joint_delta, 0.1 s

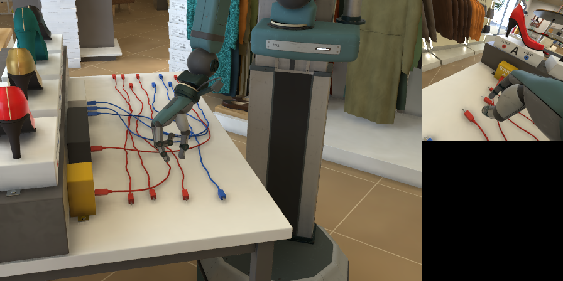R joints 24 49 116 -27 34, 576 -197 99, 29 24 -93, 63 -77 0, 11, tips 15 28 124, 15 65 126, 6 43 74. Torso joints 699. Base. Camera 1619 152 628, -89 -22 -41, -25 97 2

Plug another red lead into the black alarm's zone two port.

R500500501499500499t500500500i500500500m500500500 B500500457
